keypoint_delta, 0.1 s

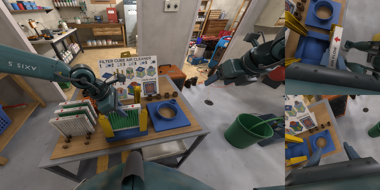R 292 221 328, -3 83 55, 100 -1 6, 70. L -79 336 274, 45 89 9, 20 -1 -98, 20. Base. Head -4 41. Camera 549, 0 66 75, 100 0 0

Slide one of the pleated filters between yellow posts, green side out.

R500500500 L500525499499501504501501495 B500500500
